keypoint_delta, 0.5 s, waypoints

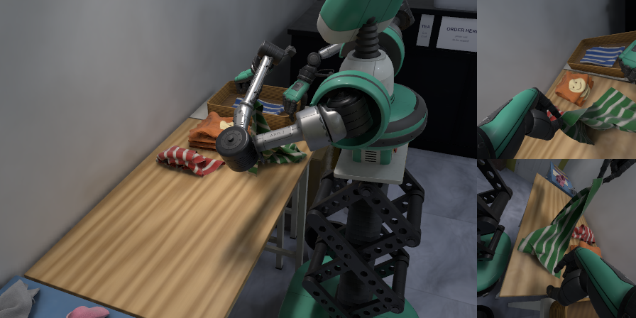R 199 874 1629, 0 100 0, -74 0 -67, 16, tips 15 25 125, 15 68 125, 6 44 74, -10 40 66, -21 39 60. L 27 695 1419, 0 100 0, 63 0 -78, 0, tips 15 -42 123, 16 -55 125, 7 -45 63, -11 -43 56, -22 -41 51. Base. Camera 978, -1 55 84, 100 3 0

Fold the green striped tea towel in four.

R440520490497500509503500491t500499500i500501500m500500500r500500499l500500500 L500500499500500502500500502t504470484i507532482m500500500r500500500l501500501 B500500500
